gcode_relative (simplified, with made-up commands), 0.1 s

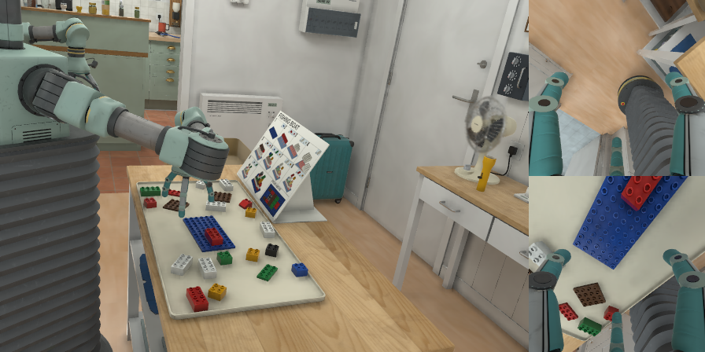R 362 -307 77, 1 1 -100, -95 32 0, 142, tips 0 -79 147, 69 39 146, -69 40 147. L 417 408 230, 0 0 -100, 71 -71 0, 142, tips 0 82 147, 71 -41 147, -71 -41 147. Base. Camera -472 -1247 648, 73 58 -35, 65 -75 12

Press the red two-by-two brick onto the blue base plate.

T1 G91 G1 X-0.9 Y6.4 Z-0.2 A0.1 B-0.4 C3.9 S142.1
